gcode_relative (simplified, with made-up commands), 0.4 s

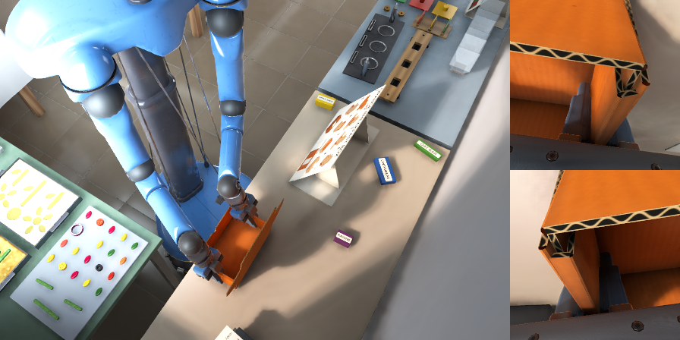R 498 -234 33, 40 9 -91, -30 95 -3, 14. L 428 -8 31, 39 14 -91, -29 96 3, 14. Base. Camera 897 -392 1507, -37 32 -87, 68 73 -2

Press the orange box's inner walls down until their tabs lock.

T1 G91 G1 X-0.5 Y0.1 Z-13.3 A-0.2 B-0.9 C0.2 S0.4
T2 G91 G1 X0.1 Y-0.4 Z-13.4 A0.7 B-0.6 C0.1 S0.0
